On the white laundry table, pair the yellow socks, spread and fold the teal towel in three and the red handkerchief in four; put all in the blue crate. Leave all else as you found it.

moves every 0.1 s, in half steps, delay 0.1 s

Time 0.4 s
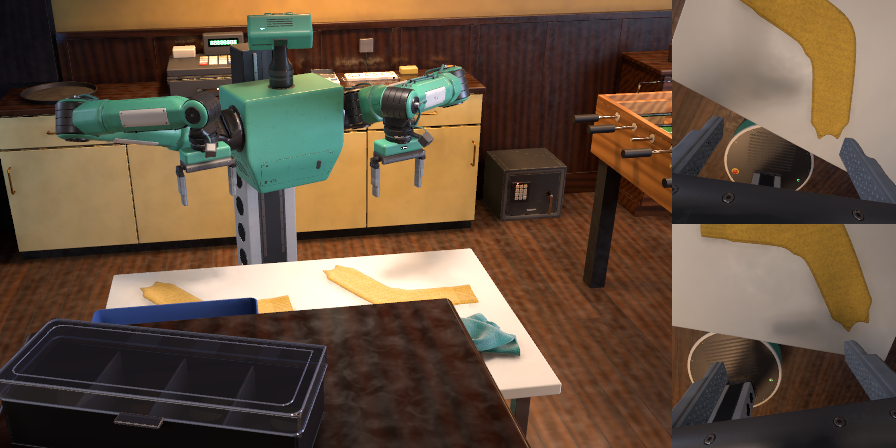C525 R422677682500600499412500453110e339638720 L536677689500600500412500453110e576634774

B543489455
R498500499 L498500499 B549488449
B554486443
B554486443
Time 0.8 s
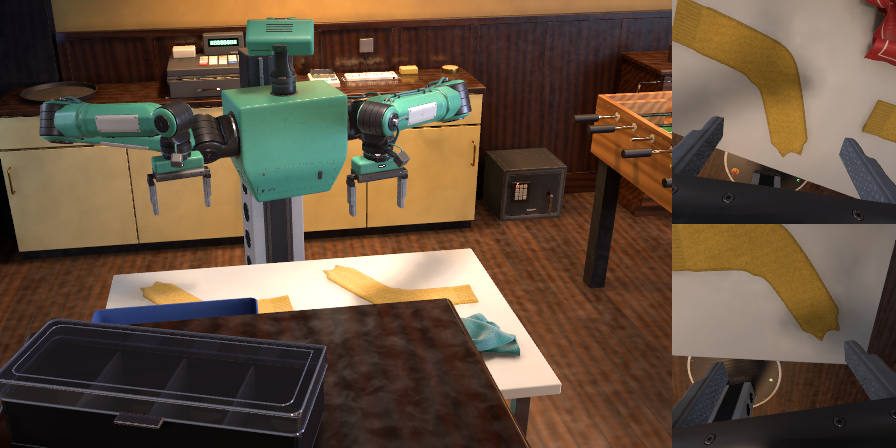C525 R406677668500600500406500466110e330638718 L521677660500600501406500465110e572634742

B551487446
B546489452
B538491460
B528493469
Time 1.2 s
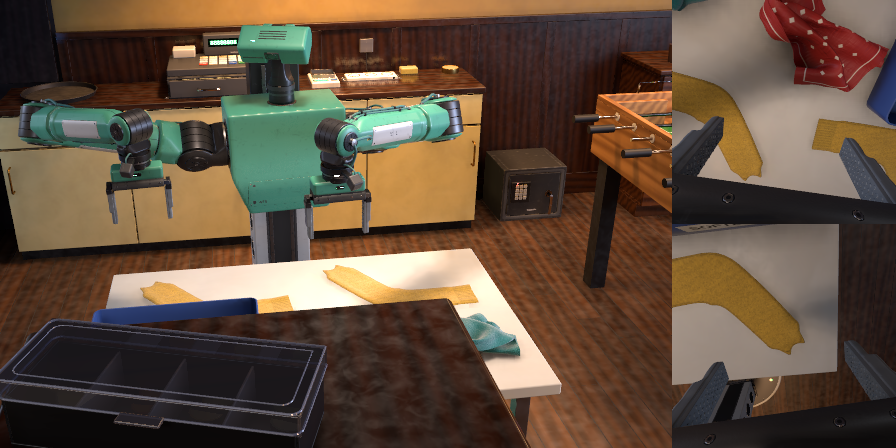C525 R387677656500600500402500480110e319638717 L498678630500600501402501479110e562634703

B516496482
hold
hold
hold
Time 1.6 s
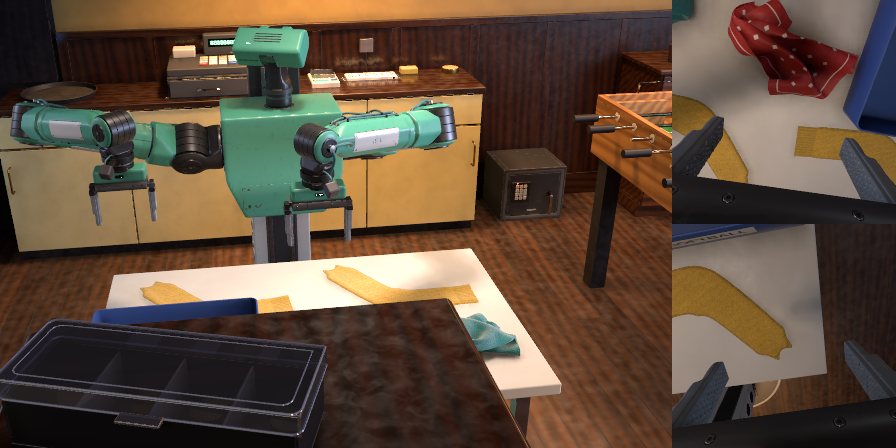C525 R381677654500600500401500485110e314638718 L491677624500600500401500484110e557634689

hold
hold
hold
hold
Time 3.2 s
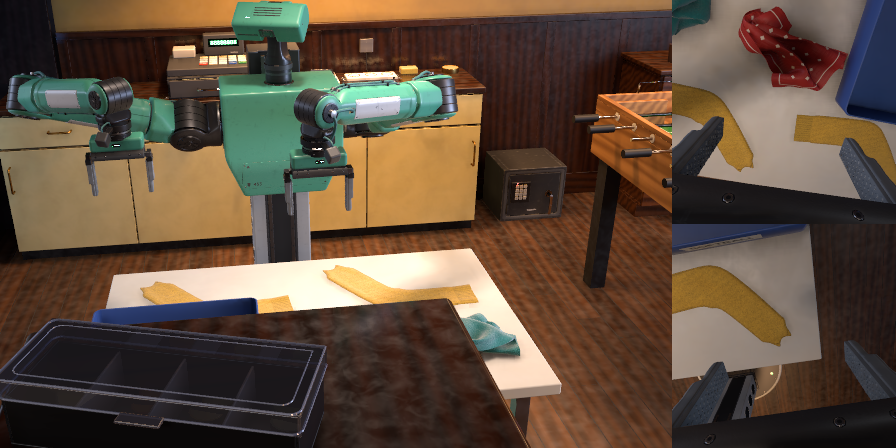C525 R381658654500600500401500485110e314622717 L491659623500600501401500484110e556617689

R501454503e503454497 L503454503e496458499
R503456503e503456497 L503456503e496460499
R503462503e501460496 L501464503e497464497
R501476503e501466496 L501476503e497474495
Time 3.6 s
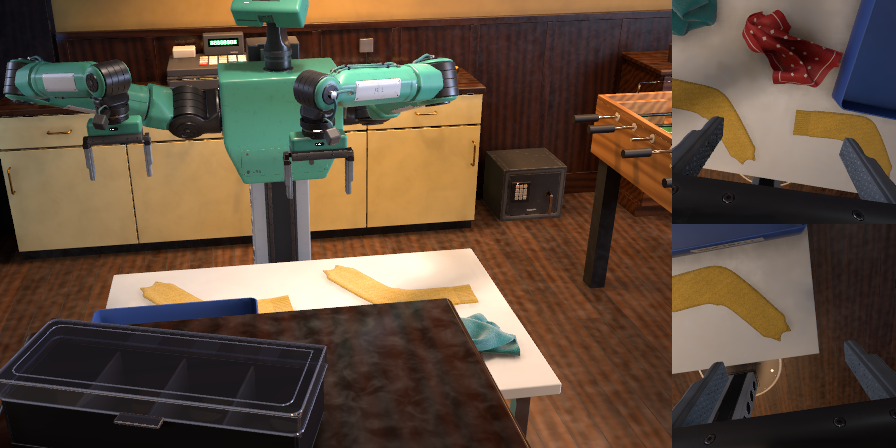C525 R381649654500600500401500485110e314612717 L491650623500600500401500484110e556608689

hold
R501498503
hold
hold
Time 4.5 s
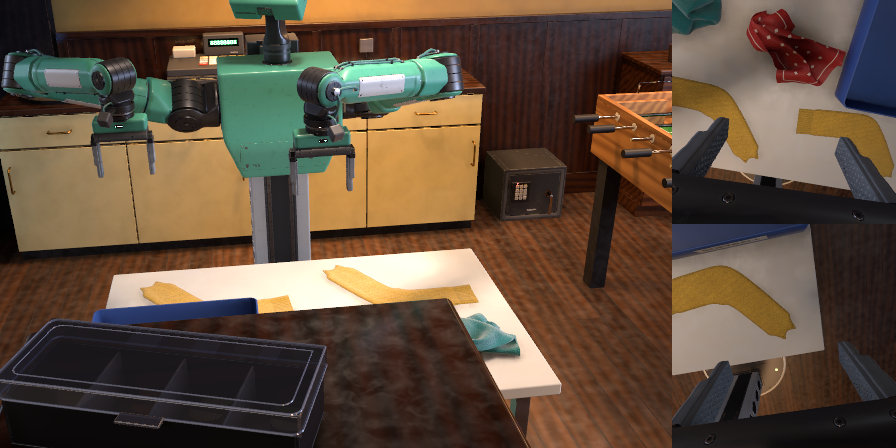C525 R385650655500600500401500489100e315607716 L494650625501600500401501484100e561606690

R593544537500522500500e536476455 L573546535e571520528
R593546537500522500494e539484446 L572546537500500500494
R591546537499522497500e547482442 L570546536500500500500
R591546537499522497494e557472441 L571546534500500500494
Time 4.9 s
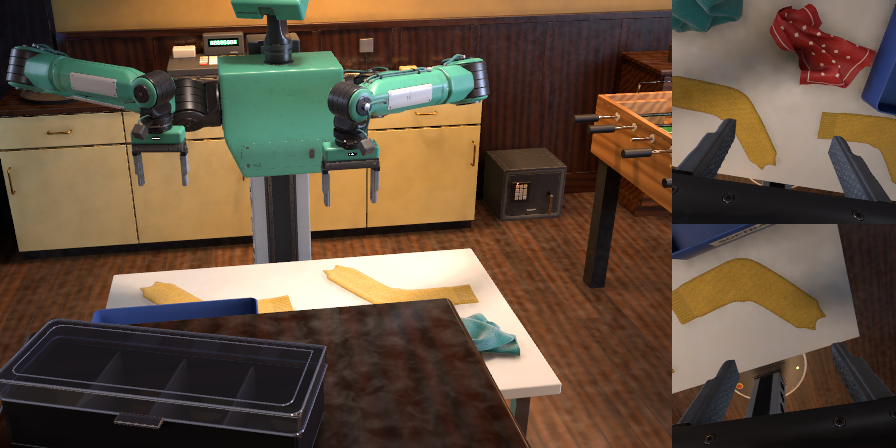C525 R404660662499600499400499504088e322603707 L509660631500600500401500484088e576610696

R596544536501522498500e567466438 L571546534
R596546536501522498494e578468435 L572546537499500502494
R594546535501522498500e584470437 L573544535
R591546537498522499494 L571546534500500500494
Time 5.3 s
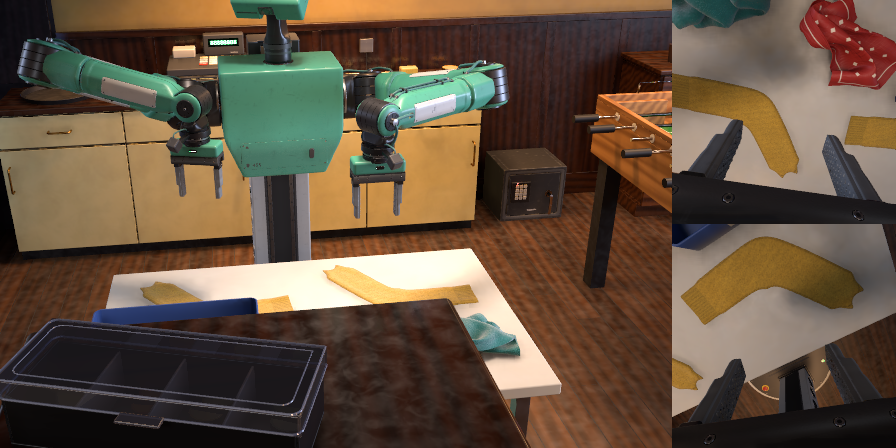C525 R423670669500600499402500520076e336596695 L524670638499600500401499484076e589616705

R591546537498522499500 L569546533
R592546535501522498493e606484440 L571546534500502500493
R592546535501522498500e613488445 L570546536
R592544535499522497494e616494450 L570546536500500500494
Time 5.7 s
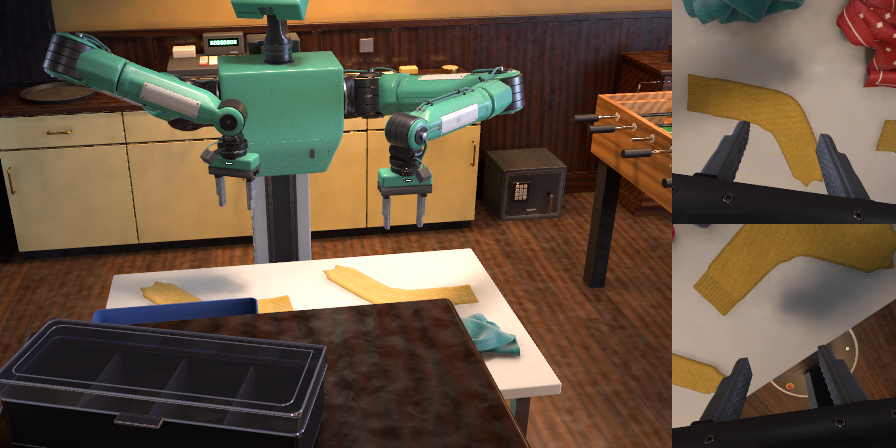C525 R443680676500600499406500535063e356591682 L539680645499600500401499484063e601622715

R592544535499522497500e618502455 L569544533
R588546533501522498494e618506463 L569544533499500502494
R588546533501522498500e620510470 L566544535
R590544534499522497494 L566544535500500500494
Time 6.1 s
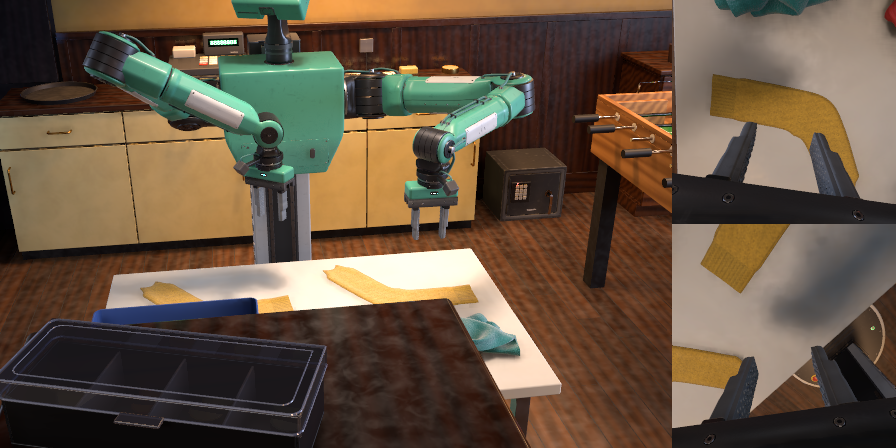C525 R465691684500600499414501551051e388590671 L556692653498600499401498485051e612629730

R592546535499522497500 L568546535
R588546533499522497494 L567546533500500500494
R584550532501522498500e613528495 L565548532e522518549
R580552531501520498500e608532500 L561552531e518516542
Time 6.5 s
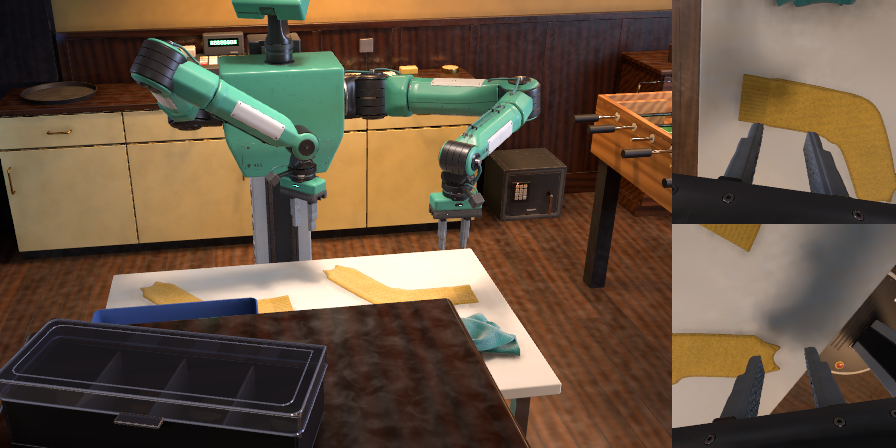C525 R482700690501600498422502563039e407594669 L569701659498600500401497485039e617633739

R563562525498516499500 L549560525e511522529
R546570520499512497497 L534568518500500500497e507524517
R526568511 L518568510e502522501
R511558504501504498500 L506556506e499516496
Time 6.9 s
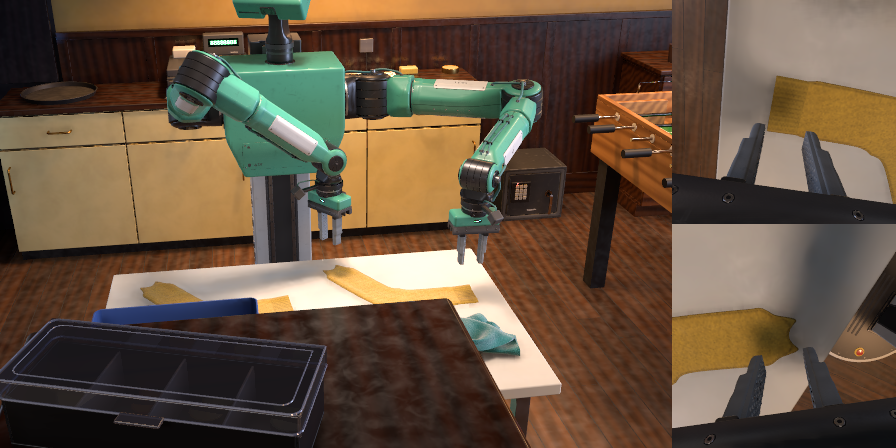C525 R497714695501600498431502572036e428601669 L580714664497600500401497485036e619637746

R501534503 L501534503
hold
hold
L497496503
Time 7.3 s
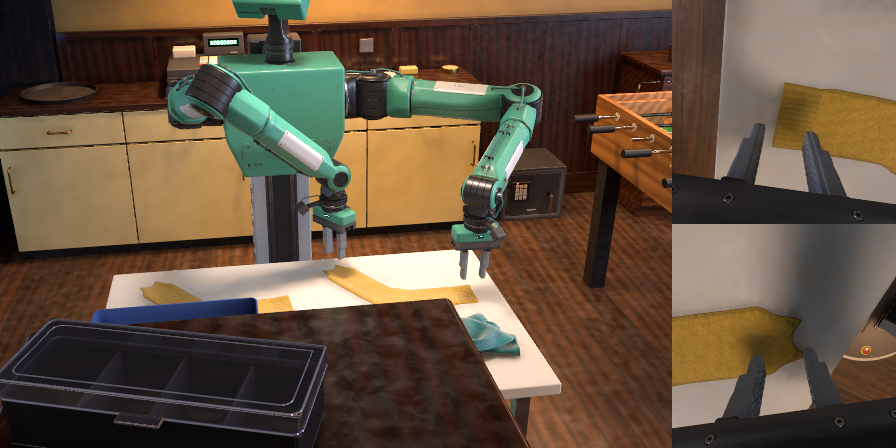C525 R498722696502600498432502573036e433606668 L581722665497600500401497485036e619639746

hold
hold
R497498501 L497496501
R495498503 L495494503
hold
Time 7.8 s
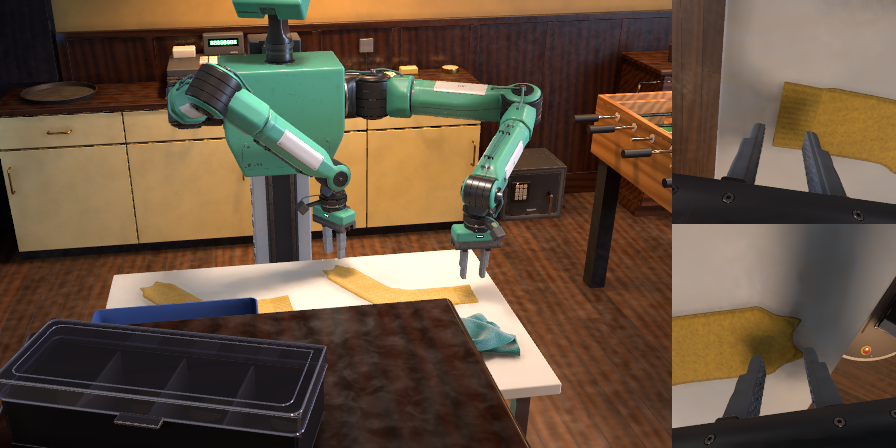C525 R498722696502600498432503573036e432606668 L581722665497600500401497485036e619639746

hold
hold
R497502501 L499502502
R496520499500498500500 L497522501
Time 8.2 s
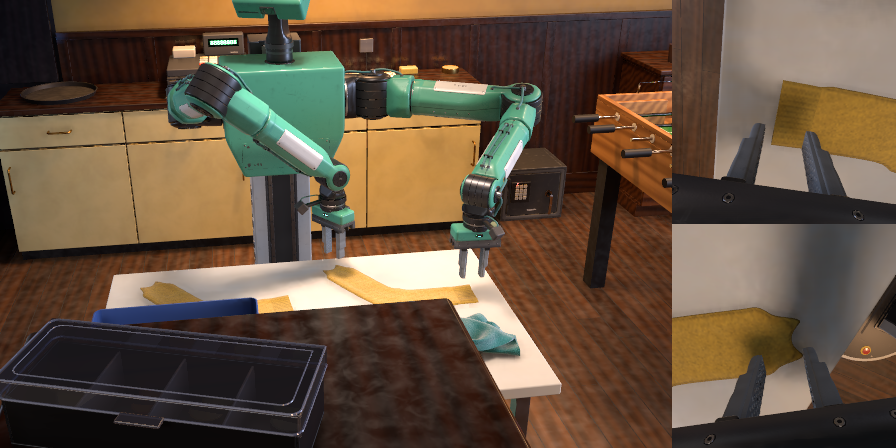C525 R498722696502600498432503573036e432606668 L581722665497600500401497485036e619639746

R493542496 L495542503500498500500
R493548496500496500500 L495548503
R493544496 L496544501
R494530498 L497532501
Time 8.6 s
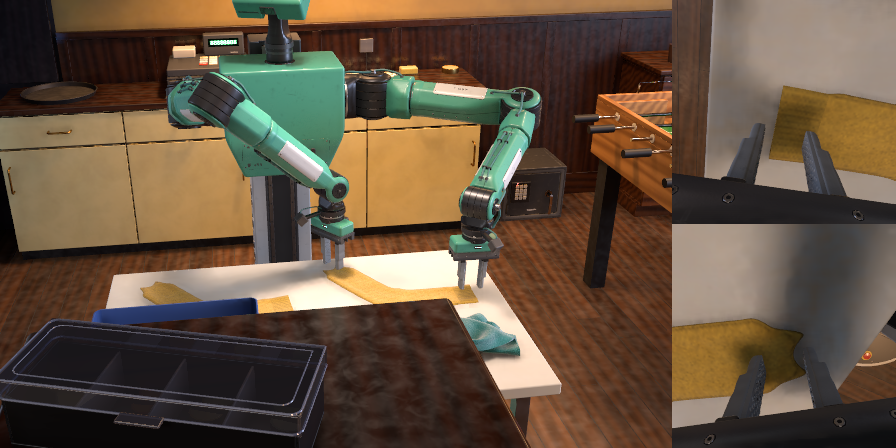C525 R497730695502600498430502572036e434611667 L580730665497600500401497484036e619642744

R496520501 L497520503
R497512501 L497510503500498500500
L497508503
L499506502500500500500
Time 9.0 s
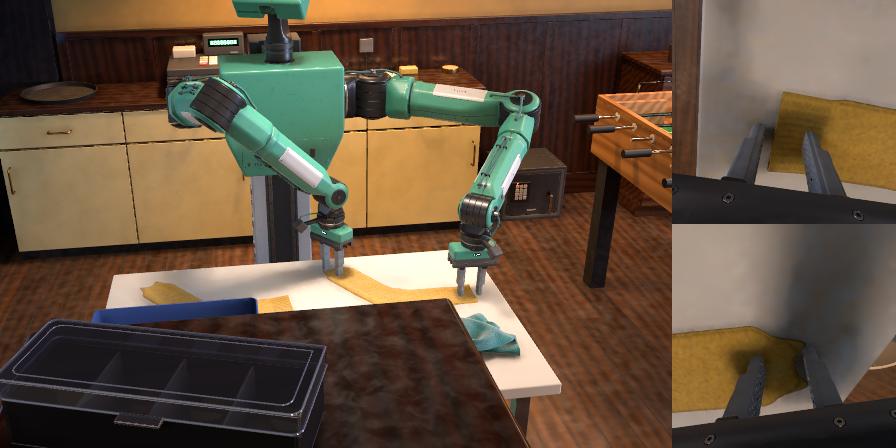C525 R497733694502600498430503572036e435614666 L580734665497600499401497483036e618644743

R497506501
hold
hold
R498504499500500500490 L497504501501500498491
R501504498 L493504502
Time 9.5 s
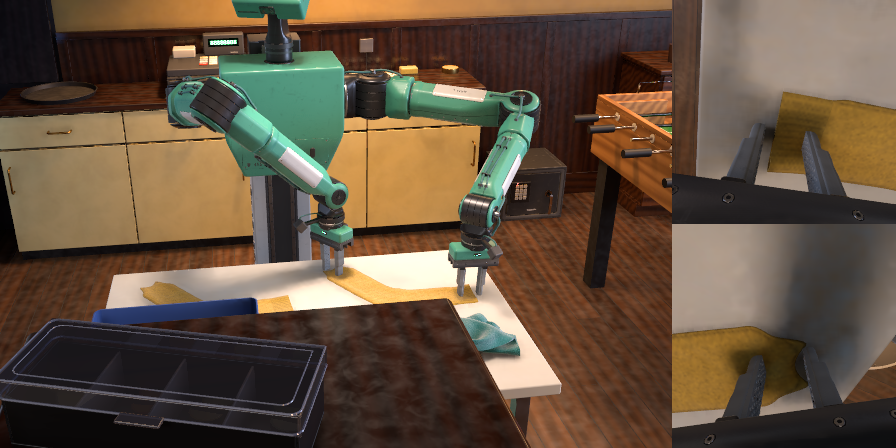C525 R497733694502600498430503572036e435614666 L580734665497600499401497483036e618644743

R504502495500500500490 L489504501501500498488
R506502496500498500492 L489504501
R506502494500500500490 L489502501500500500491
R504504495500500500491 L487502502
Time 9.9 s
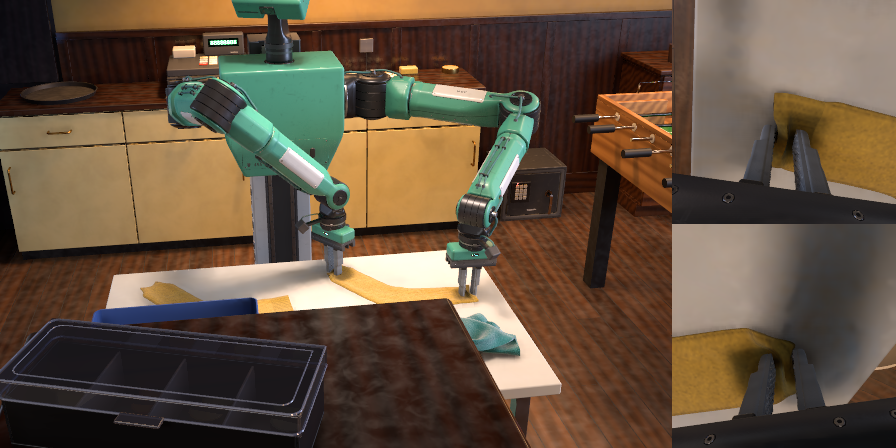C525 R498733693502600498430503571016e435614666 L578734665497600499401497484009e618644742

R504504495500500500492 L487504502501500498495
R504502495 L487504502
R503502497502500501495 L491502501
hold
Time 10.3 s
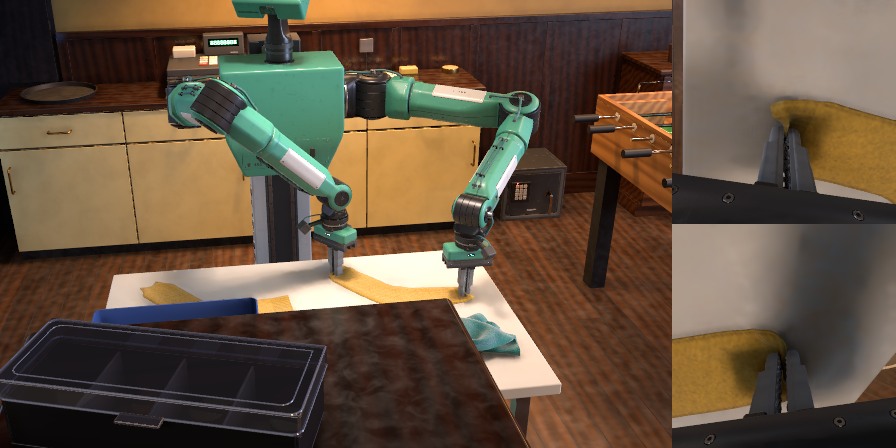C525 R499733692502600498430503571003e435615666 L576734665498600499401498483003e618644741

R500504500500500500500
hold
hold
L497504501
R498500499500500500507 L496500501500500500507
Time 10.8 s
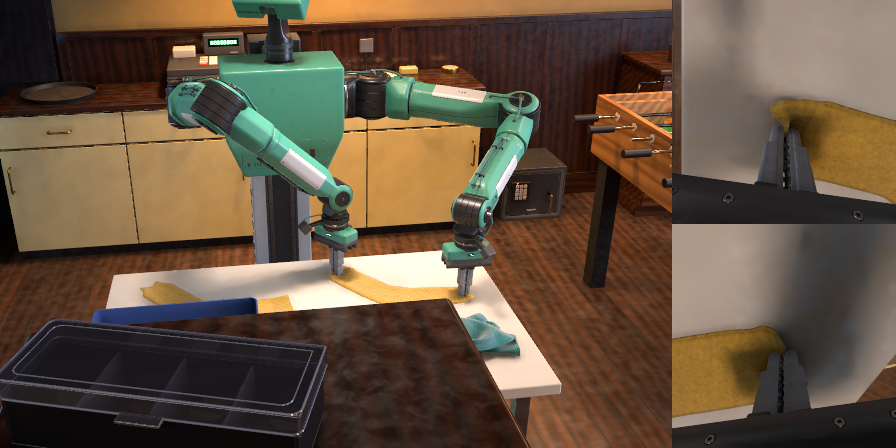C525 R500733691502600498430503571003e435615666 L576734665498600499401498484003e618644741

R494482494 L493482496
R489458488 L489458490
R483428482 L483426482
R476410477 L478408478
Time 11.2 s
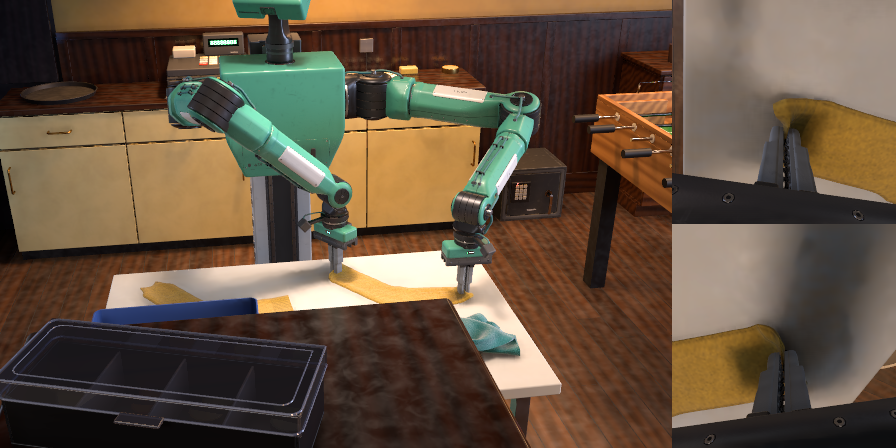C525 R499729690502600498430503571003e432613666 L575730663497600499401497484003e617643741

R465404472 L466404474
R454412468e421446503 L455410470e483468463
R434434463e411458502 L435432468e476472446
R415458463e403470501 L418456468e467482434
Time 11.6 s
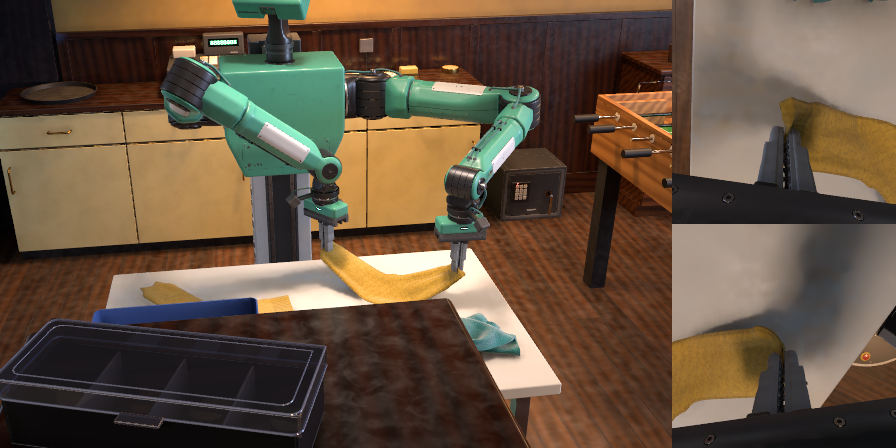C525 R492710684502600498430503571003e418601666 L569712657497600499401497484003e616637737

R403476463 L405474468e461490428
R398484464 L401484469e454494424
R398490466 L400488471e452496427
R398490466 L398490472e448494428
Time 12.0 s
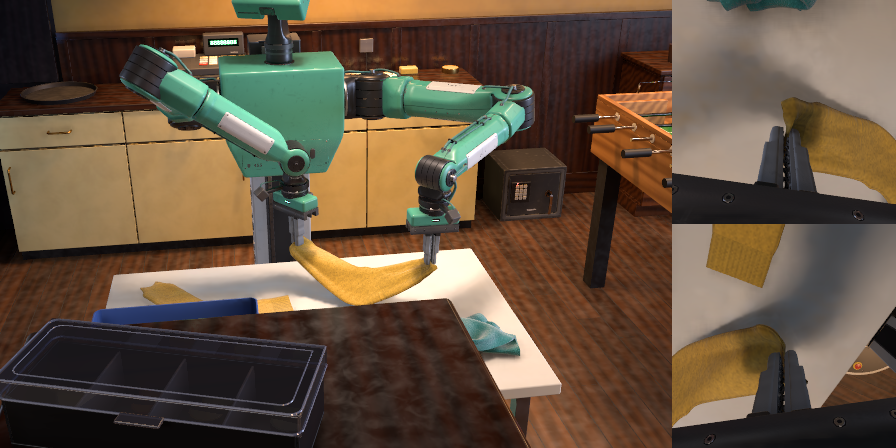C525 R473704676502600498430503571003e396596667 L551705650498600500401498483003e608634723

R399490467500500500500 L399490473
R399492467e377534516 L399492473
R396494470500498500500e367558519 L399492475499498502500
R394496471500498500500e364566529 L396492478
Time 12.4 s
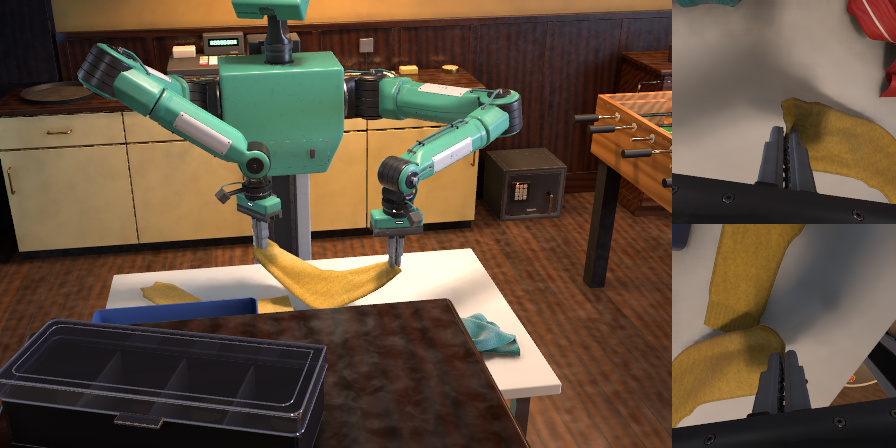C525 R452702668502600498430503571003e372597671 L530703644498600499401498483003e597633708

R395498474500498500500e373566540 L397494481500496500500
R398498477499496502500e387554549 L398496483
R397500481499496502500e394554558 L399500487500496500500
R397500481499496502500e401552564 L398500489499496502500
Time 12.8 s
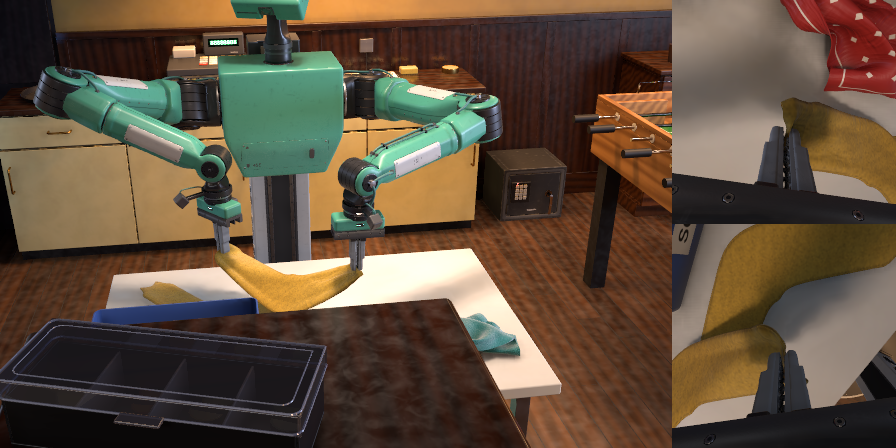C525 R430702662502600498429503570003e344610680 L508703639498600500402498481003e582632695

R396502482498494499500e409550571 L398500489499494502500
R396502482500494500500e417556573 L398502489500494500500
R398504485499494502500 L399504492500496500500
R401510488499496502500 L403510495500496500500
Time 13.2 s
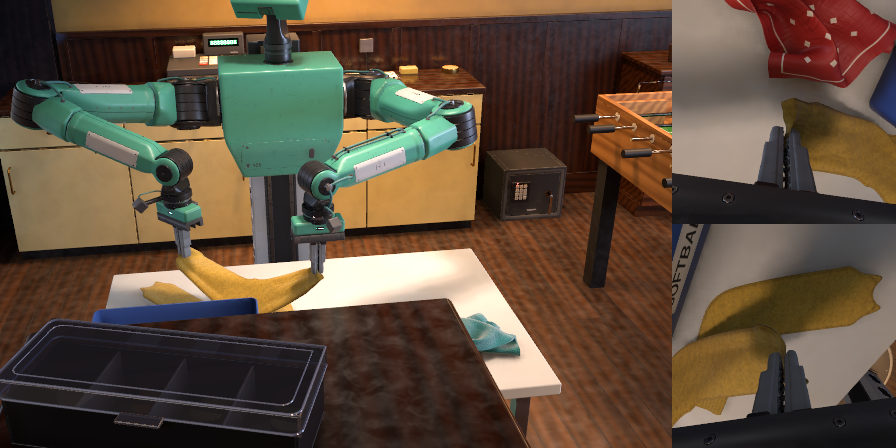C525 R407702658503600498426503567003e324621695 L486703636498600500403498477003e565633686

R415528503497496501500 L417528510499496502500
R432548520e462546557 L432548526497496501500
R460562537499498502500e477542537 L461562540e472532489
R483568545e491520516 L484570547e491530497
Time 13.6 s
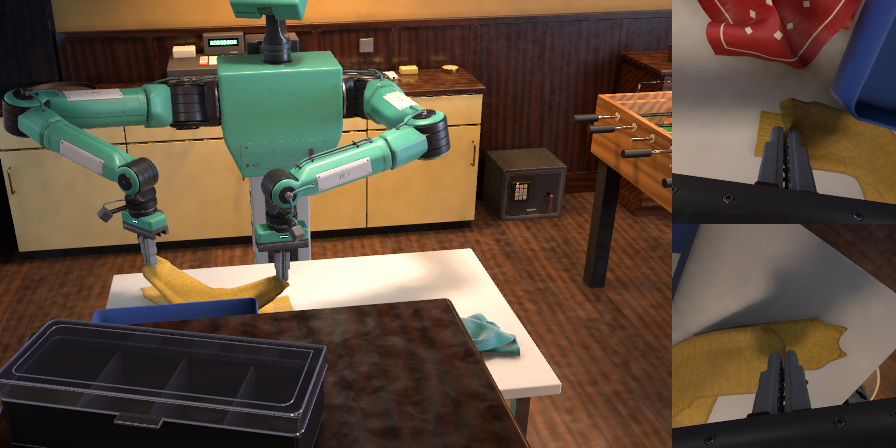C525 R388709658502600498424503565003e312631710 L468709638498600500403498475003e551637680

R496570549e492524512 L496572549e499532502
R501568549e492538512 L498572550
R500562544 L499562542
R501546530501500498510 L502548532502500501510
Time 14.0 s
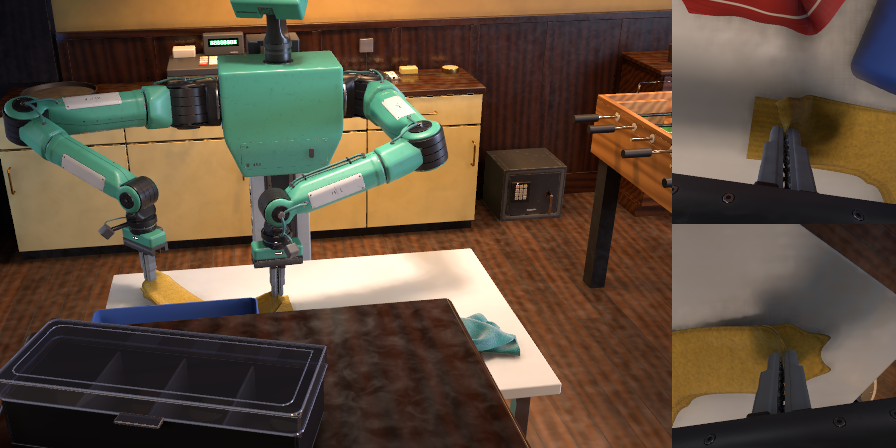C525 R386724668501600498424502565003e310637715 L465725648497600499403497474003e550644680

R501526517 L504526518
R501508509500500500500 L506510508
R500500506 L506498502
R496498507500500500511 L507498504498500499511
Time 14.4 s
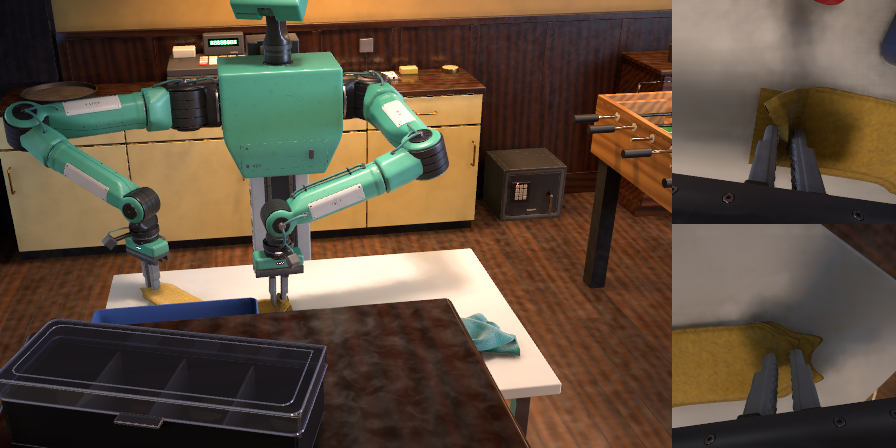C525 R385731672502600498424503565013e310640715 L465731652497600500403497474013e551648681

R484498516 L521498507
R475494525 L536494512e527488507
R472474528e480502554 L542474512
R478452522499498502505 L539450511500500500511
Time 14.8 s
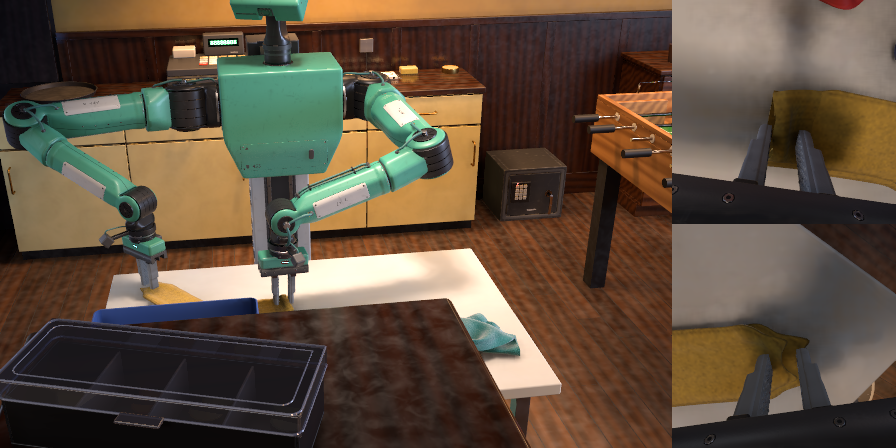C525 R382731674502600498424503565024e307641721 L469731653498600499403497474024e554647681

R507442498499492502500 L532428500
R539448471499486502506 L526424492502500501515
R566464446502478501500 L521428480
R581482434502474501506 L519442475500500500516
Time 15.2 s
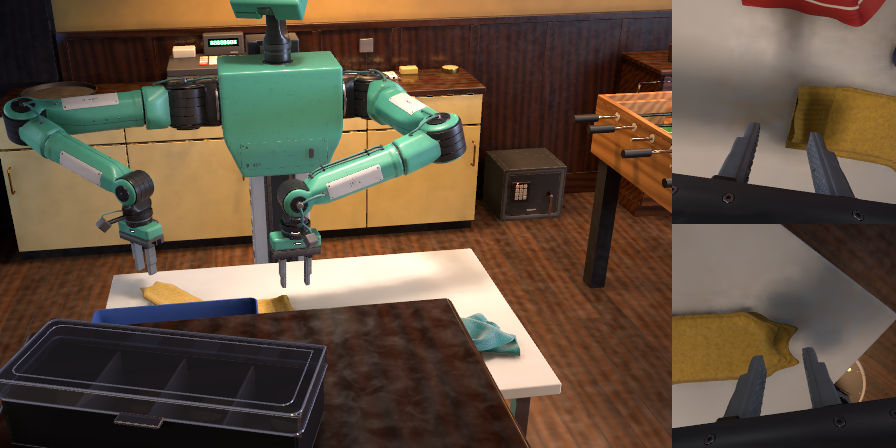C525 R383720674502600498420503561035e307639723 L476718653497600499403497474050e562639684

R586490432499474502500e568470377 L517448474
R586490432499474502506 L516448476500500500515
R588490432500474500500 L516446478
R587494434500474500505 L519448475500500500513
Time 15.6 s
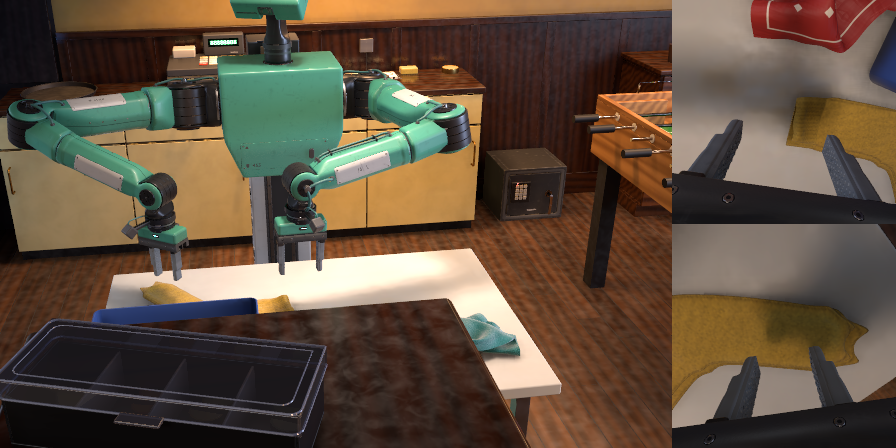C525 R400718659501600499410501544047e320633698 L479707647497600499403497474081e564634685

R583494435500474500500 L530446468
R575496440500478500500 L540446461500502500505
R557502456500484500500 L552454456500504500500e514480509
R539504471498488499500 L559462454498506499500e516484509
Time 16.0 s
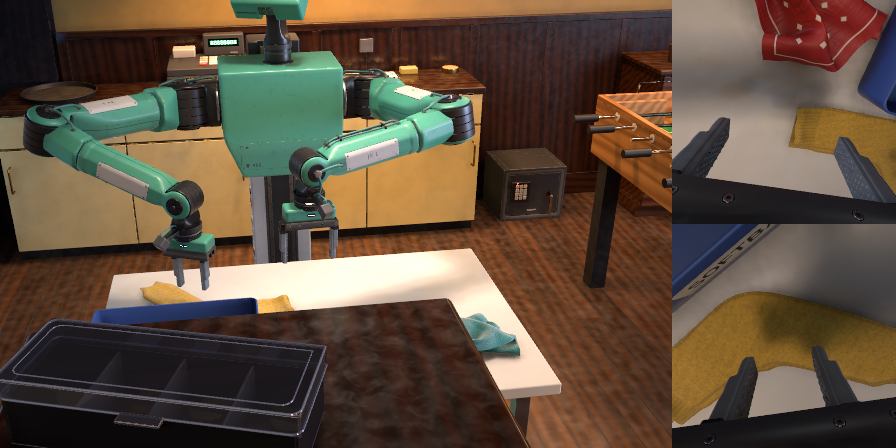C525 R417717646500600500404500528052e336632681 L485696640497600500403497475099e566629687

R521508486 L563470456498508499500e518490510
R509510497498498499503 L562476459500508500500
R502510501 L562480459500506500500
R499510502 L559482463500506500500
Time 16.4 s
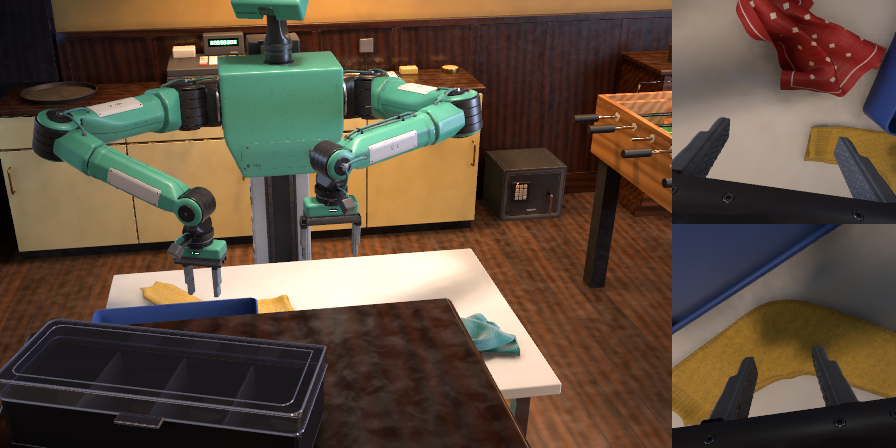C525 R423719641501600500402501522055e342633676 L499689629497600500402497480099e572626690

R499510502e506500496 L556484466498506499500
R499508502 L547486471498504499500
L528490484
hold
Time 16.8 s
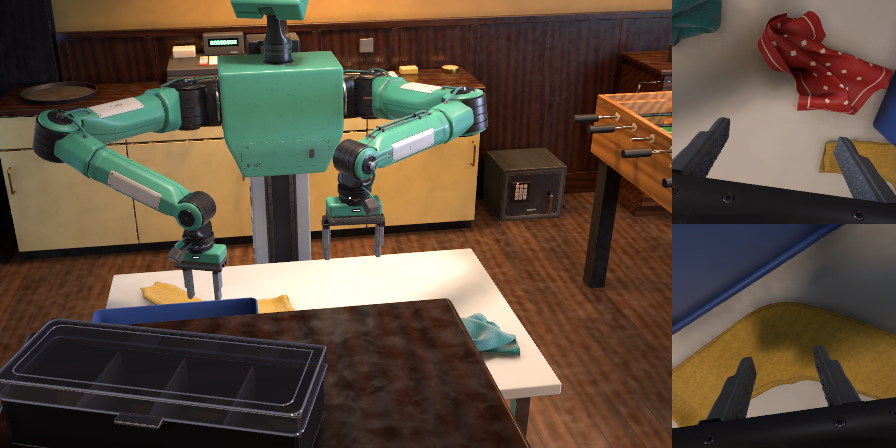C525 R423721641501600500402501522055e342633676 L509686622497600499401497484099e574626691

hold
hold
R501498503
hold
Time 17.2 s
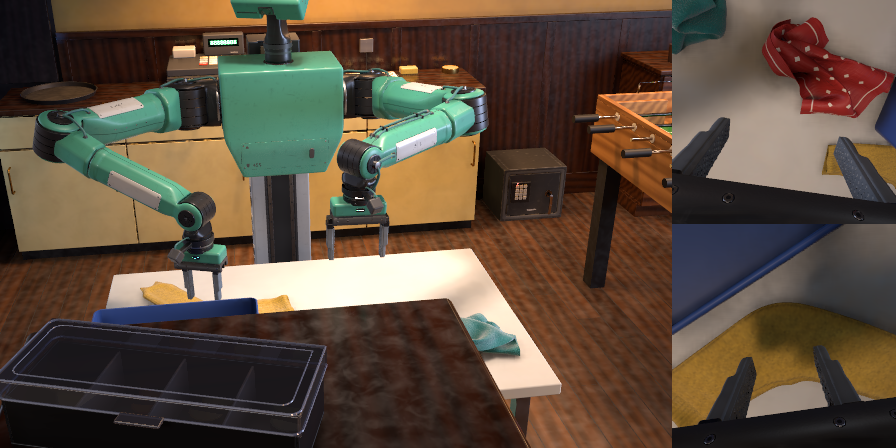C525 R423721641501600500402501522055e342633676 L510686621497600499401497484099e574626691

R505498504 L503500503
hold
hold
hold
R500508500
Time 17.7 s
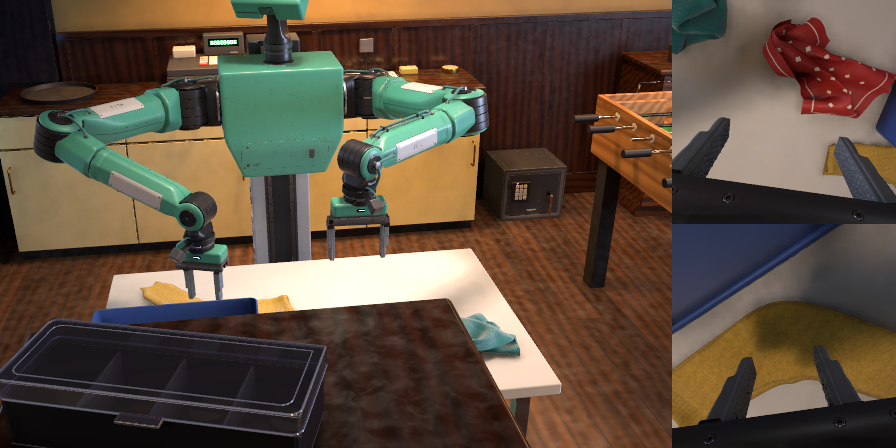C525 R423721641501600500402501522055e342633676 L511686622497600499401497484099e574626691

R502528494
R501544492 L501498503
R500546494499502502500
R501538496
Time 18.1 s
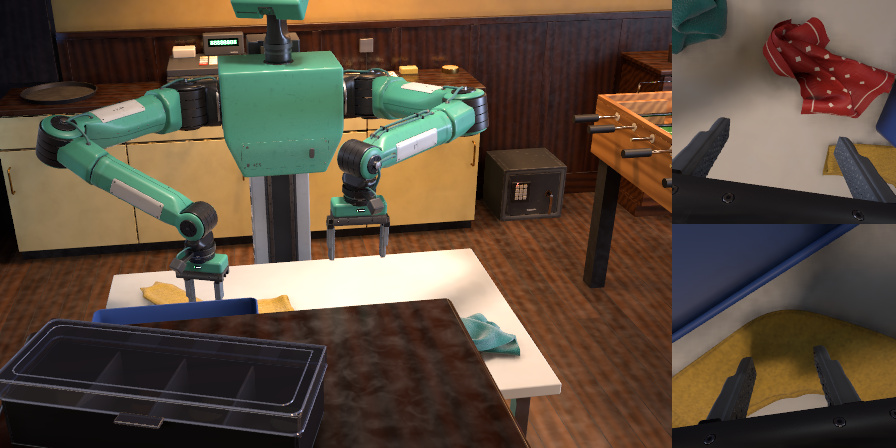C525 R423729640500600500403500523055e344637674 L511686621497600499401497484099e574626691

R501528498500502500500 L501498503500502500500
R500518500
R501510503500500500497
R499508502 L499498502
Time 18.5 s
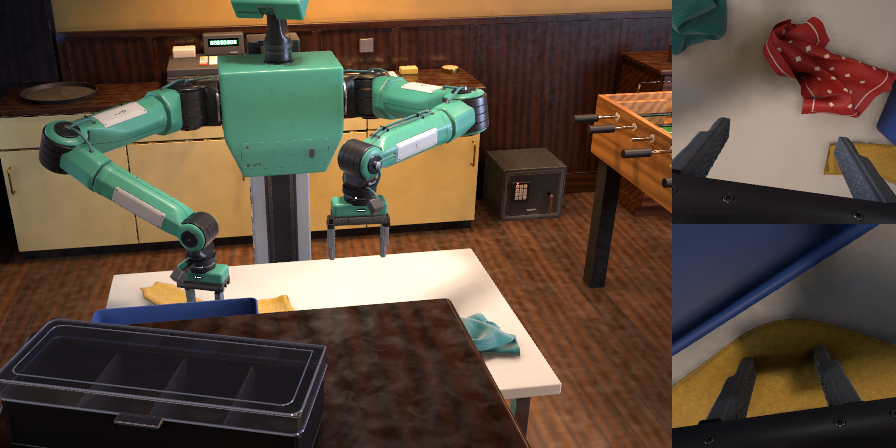C525 R423733639500600500403500523054e345639674 L511686622497600499401497485099e574626691

R499506502
R499504502500500500490
hold
R501504504500500500490
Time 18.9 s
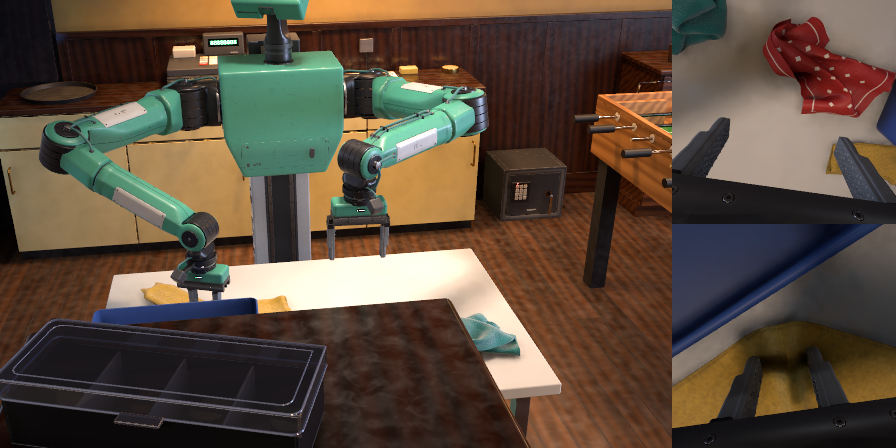C525 R423732639500600500403500523042e345639673 L511686622497600500401497485099e574626691

R500504506500500500490
R502502507500500500490
R502502507500500500490
R502504507500500500490
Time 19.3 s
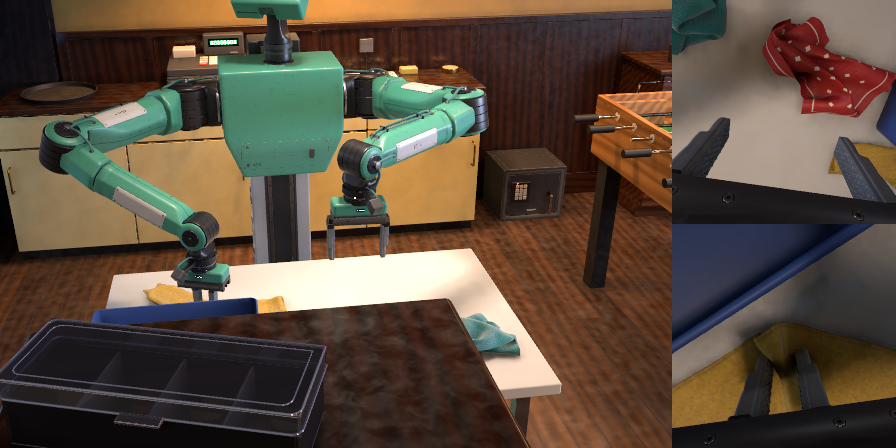C525 R424732639500600500403500523023e345639674 L511686622497600500401497485099e574626691

R499504508501500498490
R499504508501500498493
R500504506502500501494
hold
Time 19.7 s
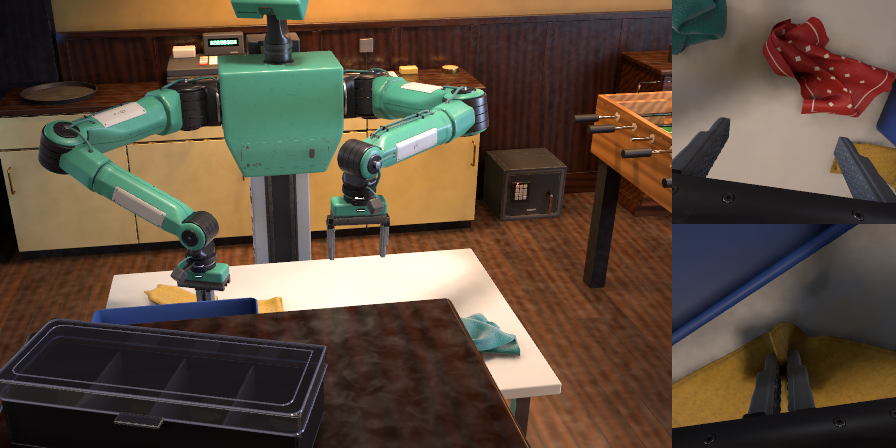C525 R424732640501600499403501523007e345639674 L511686622497600500401497485099e574626691

hold
hold
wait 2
R502482501
R501458496
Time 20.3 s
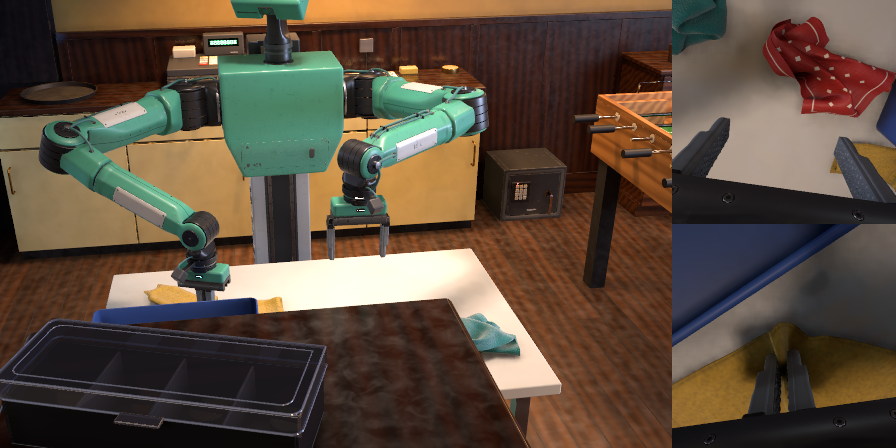C525 R424732640500600500403500523007e345639674 L511686622497600500401497485099e574626691

R503430491
R504408489
R504394487
R505392485e501454504
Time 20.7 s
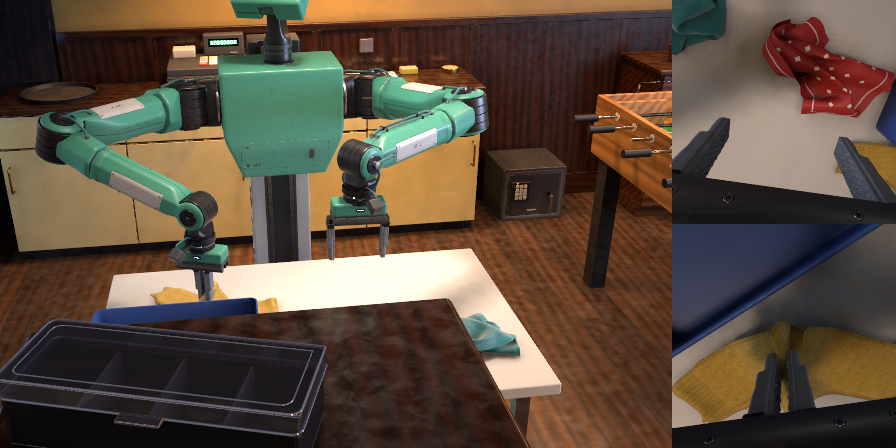C525 R424714637500600500403500523007e343632675 L511686622497600500401497485099e574626691

R506390481e505448504
R506392477
R508394471
R508396463
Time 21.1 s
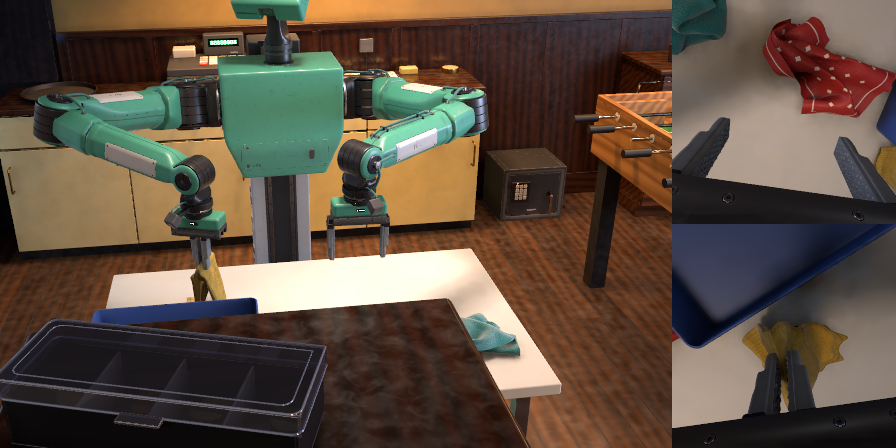C525 R425694633500600500403500523007e343624676 L511686622497600500401497485099e574627691

R513402449
R515408442e539466484
R516412434497500501500e549464480
R518418428e556466478
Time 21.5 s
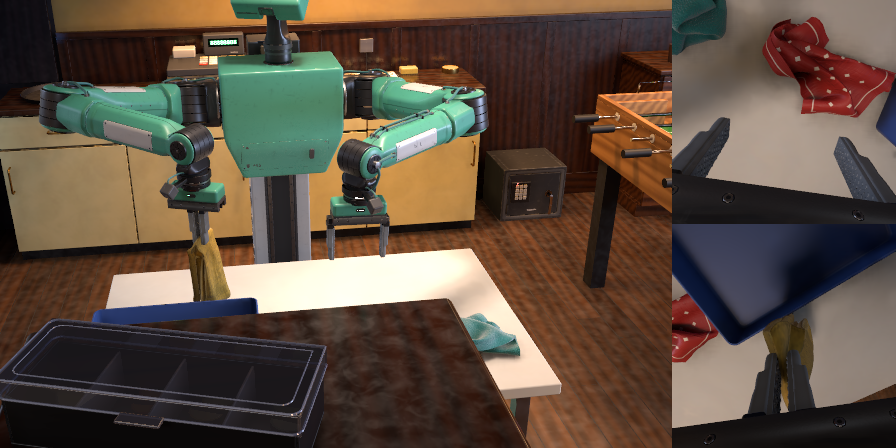C525 R427674622500600501403500523007e349616675 L511686621497600500401497485099e574626691

R518432420496500499500
R521444412494500498500
R522460402490500499500
R524476396488500498500
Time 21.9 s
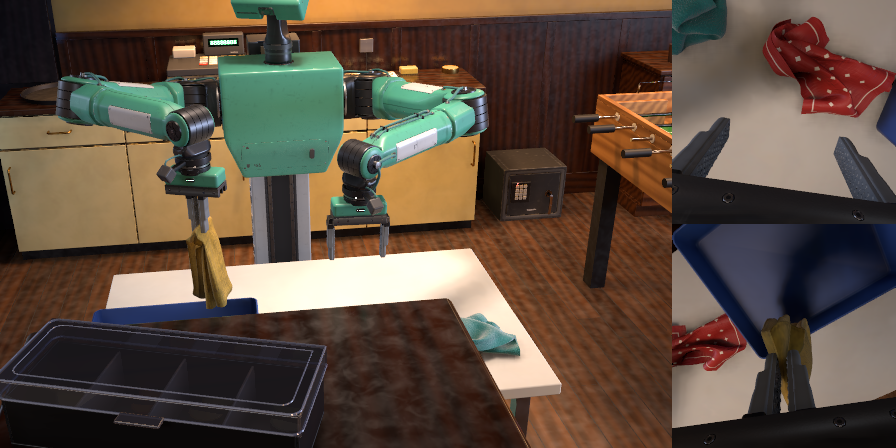C525 R431660604501600498403502523007e360611670 L511686622497600500401497485099e574626691

R522490396486500497500
R523500394484500499500
R523512398484500499500
R521528404486500497500
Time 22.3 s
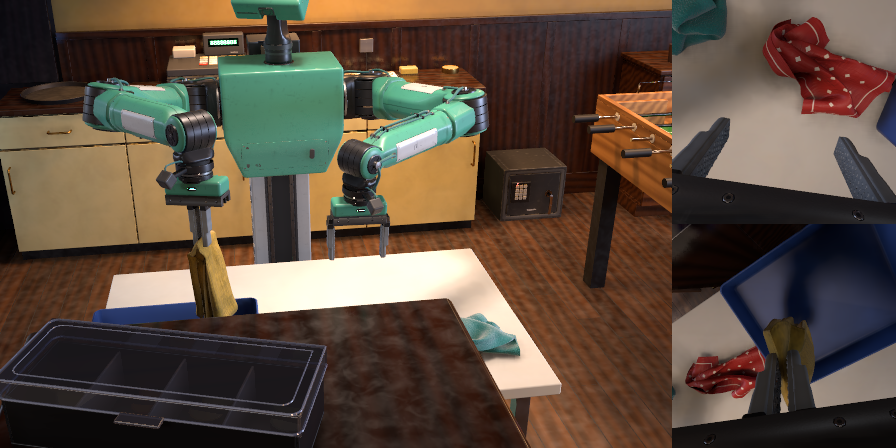C525 R436659579503599488403505523007e381614662 L511686622497600500401497485099e574626691

R514552427490500499500
R508576452492500499500
R500588475
R496590488 L499498504
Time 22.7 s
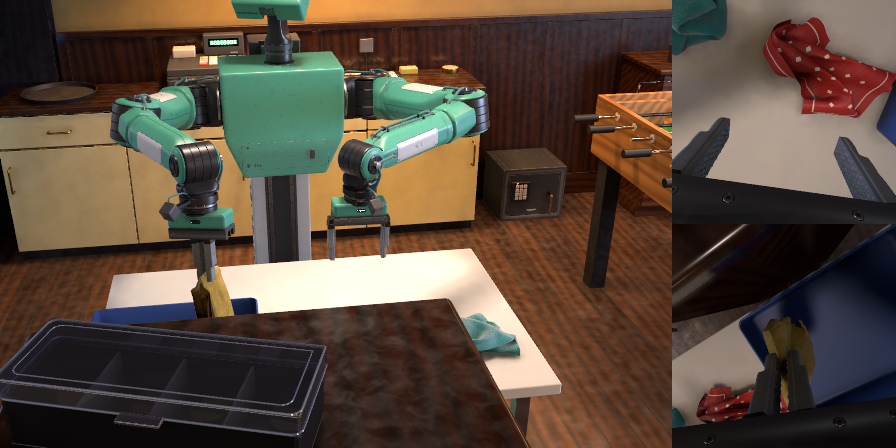C525 R439671568504599484403507523007e391620659 L511686621497600500401497485099e574626691

R481586494500500500500
R467580498502500501500e503538492
R450568498503500503500e494532498
R439558501503500503500e484538499
